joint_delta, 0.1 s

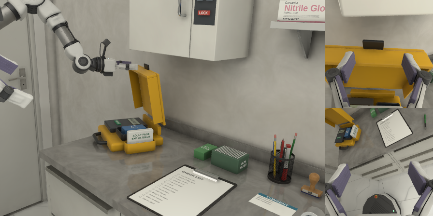R joints 170 39 116 30 -28 116, 544 -273 1317, 53 66 -54, 52 -75 -41, 96. L joints 138 33 107 0 61 157, 702 499 1246, 92 38 -5, 38 -92 1, 80. Torso joints 778. Camera 790 -852 1446, 3 96 -28, 100 -2 4

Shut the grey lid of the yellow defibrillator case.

R500500500499500501500 L478521469447530514500
